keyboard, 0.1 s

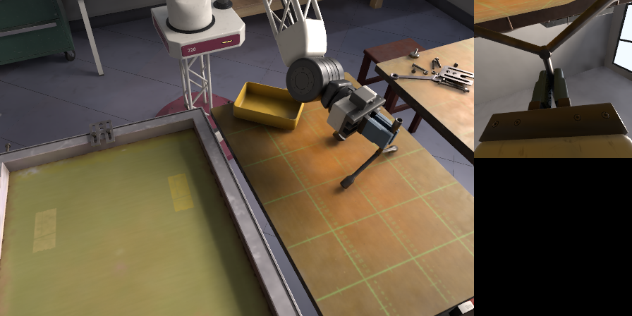R 279 500 491, 62 10 -78, 78 0 62, 9. Camera 602, 0 75 66, 100 0 0

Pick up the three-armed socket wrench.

> i1 q2 x8
